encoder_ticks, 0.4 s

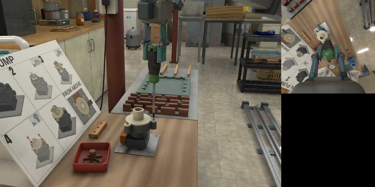R joints -28 107 202 202 0 -107 -35, 783 384 266, 0 0 -100, -88 47 0, 32. Torso joints 514. Base. Camera 678 1035 407, 20 -92 -35, -98 -21 0
1734,3262,202,202,2048,834,1655,32,514,0,0,2048

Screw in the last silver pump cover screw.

1734,3263,202,202,2048,833,928,0,514,0,0,2048
